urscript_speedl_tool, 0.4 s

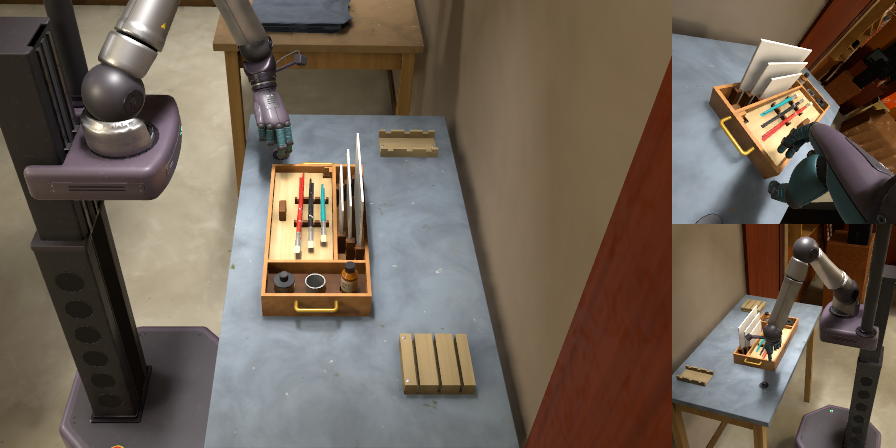R -115 1001 1383, 0 100 -1, 37 -1 -93, 41, tips 15 19 124, 24 75 126, 6 75 125, -10 41 66, -21 39 59. Base. Camera 1108, 1 67 74, 100 -2 0

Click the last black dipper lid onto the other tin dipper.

speedl(in_tool([0.060, -0.166, 0.123, -0.02, -0.01, -0.26]), a=5)
rq_move(145)
set_thumb([0.000, 0.000, 0.000])
set_index([0.000, 0.000, 0.000])
set_middle([0.000, 0.000, 0.000])
set_ring([0.000, 0.000, 0.000])
set_little([0.000, 0.000, 0.000])
set_base([0.000, 0.000, 0.000])
